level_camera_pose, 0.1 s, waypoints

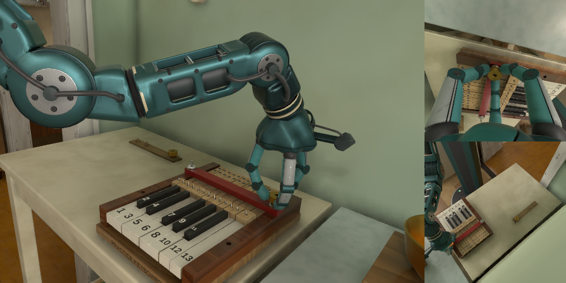R 130 269 500, 0 100 0, -86 0 -52, 24, tips 0 -21 152, 17 10 152, -18 10 152. Base. Camera 358, 2 33 94, 100 -6 0
R532567375500600500414500448024t500500500i500500500m500500500 B500500500

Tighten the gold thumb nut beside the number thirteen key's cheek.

R532567375500600500414500448031t500495500i505503500m495503500
